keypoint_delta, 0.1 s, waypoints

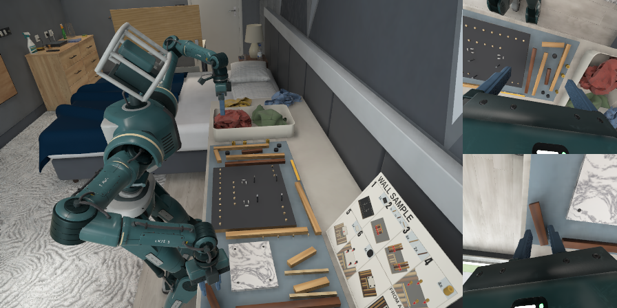R -100 787 535, 0 100 0, 91 0 40, 32. L -68 541 1275, 0 100 0, -4 0 100, 110. Base. Camera 858, -3 53 85, 100 5 0

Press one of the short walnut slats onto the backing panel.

R501531495499500501499500501 L500500500 B500500500
